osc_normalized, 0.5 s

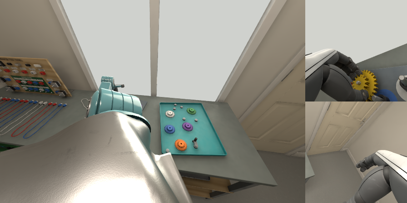R 459 -111 506, 0 0 -100, 100 0 0, 96, tips 15 -12 123, 21 106 124, 4 106 125. L 22 820 44, 0 1 -100, -1 -100 -1, 31, tips 14 -23 124, 24 -68 125, 6 -70 125. Base. Head 71 42. Camera 93 80 576, 24 71 -66, 95 -32 0

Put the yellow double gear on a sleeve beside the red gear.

[0.000, 0.000, 0.000, 0.000, 0.000, 0.000, -1.00, 0.000, 0.000, 0.000, 0.000, 0.000, 0.000, 0.000, 0.000, 0.000, 0.000, 0.000, 0.000, 0.000, 0.000, 0.000, 0.11, -0.005, 0.076, 0.008, 0.002, -0.062, 0.007, -0.002, -0.068, 0.008, 0.000, 0.000, 0.000, 0.000, 0.000]
